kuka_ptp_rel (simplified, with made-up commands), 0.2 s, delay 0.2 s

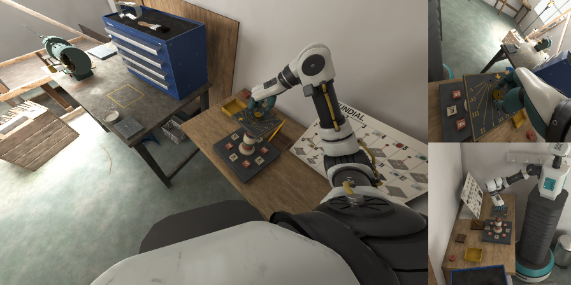R joints 28 47 120 88 -104 -27, 412 -280 282, -2 -2 -100, 35 94 -2, 11, tips 10 28 125, 20 63 125, 6 45 69, -10 42 62, -21 40 56. Torso joints 437. Base. Camera 62 -23 679, 55 -14 -82, -25 -97 0

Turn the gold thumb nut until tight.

GRIP(14.0)
SET_thumb({thumb_x -3.4, thumb_y -19.2, thumb_z 3.9})
SET_index({index_x -3.3, index_y 19.0, index_z 4.8})
